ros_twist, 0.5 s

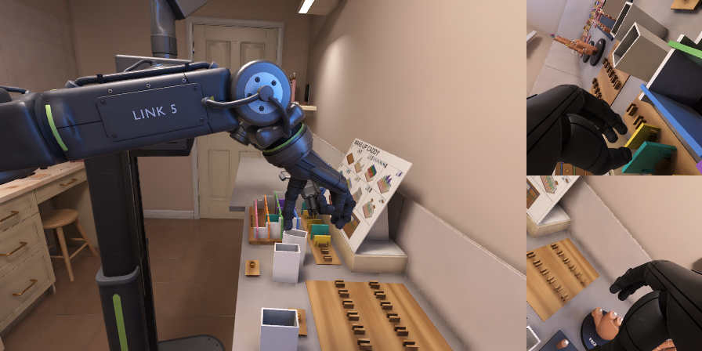R 302 -470 322, 0 0 -100, 100 0 0, 65, tips 13 1 105, 20 78 106, 5 78 105, -8 34 56, -18 33 50. L 515 -26 111, 31 -15 -94, 21 97 -9, 13, tips 12 -27 105, 20 -52 106, 5 -52 105, -9 -34 55, -18 -33 49. Base. Camera 146 -783 497, 23 93 -30, 97 -22 4

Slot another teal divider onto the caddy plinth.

right_twist: {linear: {x: 0.000, y: 0.000, z: 0.000}, angular: {x: 0.00, y: 0.00, z: 0.00}}
right_gripper: {position: 0.065}
right_thumb: {thumb_x: 0.000, thumb_y: 0.000, thumb_z: 0.000}
right_index: {index_x: 0.000, index_y: 0.000, index_z: 0.000}
right_middle: {middle_x: 0.000, middle_y: 0.000, middle_z: 0.000}
right_ring: {ring_x: 0.000, ring_y: 0.000, ring_z: 0.000}
right_little: {little_x: 0.000, little_y: 0.000, little_z: 0.000}
left_twist: {linear: {x: 0.037, y: -0.018, z: -0.049}, angular: {x: 0.00, y: -0.01, z: -0.01}}
left_gripper: {position: 0.013}
left_thumb: {thumb_x: 0.000, thumb_y: 0.000, thumb_z: 0.000}
left_index: {index_x: 0.000, index_y: 0.000, index_z: 0.000}
left_middle: {middle_x: 0.000, middle_y: 0.000, middle_z: 0.000}
left_ring: {ring_x: 0.000, ring_y: 0.002, ring_z: 0.002}
left_little: {little_x: 0.000, little_y: 0.000, little_z: 0.000}
cmd_vel: {linear: {x: 0.000, y: 0.000}, angular: {z: 0.000}}
